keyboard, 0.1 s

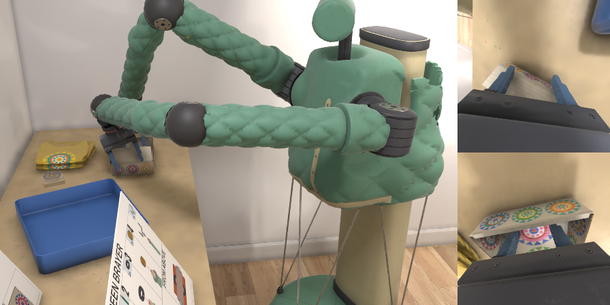R -356 810 1824, 3 99 -15, 99 0 16, 59. L -338 764 1626, 30 95 4, -91 30 -29, 75. Base. Camera 825, 0 41 91, 100 0 0

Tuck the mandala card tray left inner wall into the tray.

L> a2 r1 w8 k1 q4 z5 B 0 0 0.1
